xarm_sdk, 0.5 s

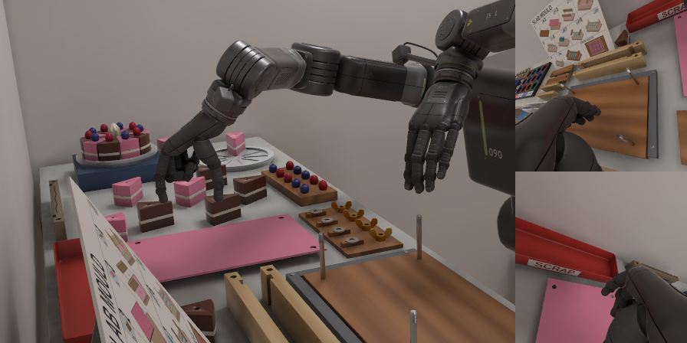R 690 -81 992, 0 0 -100, 86 -51 0, 51, tips 15 1 124, 15 92 125, 6 43 74, -10 40 66, -22 39 60. L 358 101 1013, 0 0 -100, -86 -50 0, 96, tips 15 12 123, 21 -106 124, 4 -106 125, -13 -107 122, -28 -104 102. Base. Camera 992 975 1337, -36 -89 -28, -92 39 -7
right.set_servo_cartesian([689.5, -80.9, 991.6, -179.9, -0.2, 59.0])
right.set_gripper_position(456)
right.move_thumb(15.2, 1.2, 124.2)
right.move_index(15.0, 91.9, 125.3)
right.move_middle(6.1, 43.4, 74.1)
right.move_ring(-10.1, 40.2, 65.8)
right.move_little(-21.6, 39.0, 59.5)
left.set_servo_cartesian([357.7, 100.9, 1013.0, 179.9, 0.0, -59.9])
left.set_gripper_position(850)
left.move_thumb(15.1, 12.0, 123.1)
left.move_index(21.1, -105.7, 124.2)
left.move_middle(4.0, -106.2, 125.3)
left.move_ring(-12.5, -106.9, 121.5)
left.move_little(-28.1, -104.4, 102.2)
base.move(0.0, 0.0, 0.0)

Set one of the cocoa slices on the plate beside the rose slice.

right.set_servo_cartesian([689.1, -79.3, 992.6, -180.0, -0.2, 59.0])
right.set_gripper_position(462)
right.move_thumb(15.3, 0.6, 124.2)
right.move_index(15.1, 92.0, 125.3)
right.move_middle(6.1, 44.1, 73.5)
right.move_ring(-10.2, 40.2, 65.8)
right.move_little(-21.6, 39.5, 59.1)
left.set_servo_cartesian([356.9, 102.6, 1013.3, 179.9, -0.1, -59.9])
base.move(77.8, 67.8, 12.2)
